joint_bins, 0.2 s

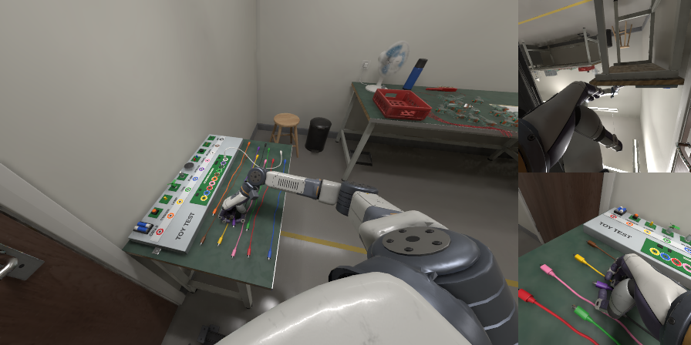R joints 39 42 -57 88 94 -61 -29, 476 -124 747, -37 21 -91, 48 88 0, 10, tips 18 29 107, 18 64 107, 7 43 74, -10 40 66, -22 39 60. L joints -41 13 11 53 144 -107 56, 92 278 676, 68 -20 70, -24 85 47, 96, tips 15 12 123, 21 -106 124, 4 -106 125, -13 -107 122, -28 -104 102. Torso joints 661. Base. Head -30 44. Camera 120 -40 1376, 62 -35 -70, -50 -87 0

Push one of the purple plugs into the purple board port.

128 128 128 128 128 128 128 7 129 132 128 129 124 128 128 128 128 128 128 128 128 128 128 128 128 128 128 128 128 128 255 128 128 128 128 128 128 128 128 128 128 128 128 128 128 128 128 128 128 128 128 128
